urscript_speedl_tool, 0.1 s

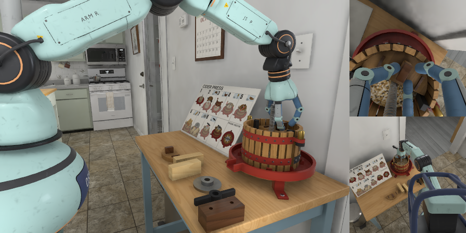R 351 180 650, 23 97 12, 38 2 -93, 30, tips 0 -24 146, 20 12 146, -19 12 146. Base. Camera 351, 0 22 97, 100 2 0

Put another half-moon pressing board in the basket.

speedl(in_tool([0.016, -0.001, -0.058, 0.00, 0.00, 0.00]), a=5)
rq_move(198)
set_thumb([0.000, 0.000, 0.000])
set_index([0.000, 0.000, 0.000])
set_middle([0.000, 0.000, 0.000])
set_base([0.000, 0.000, 0.00])
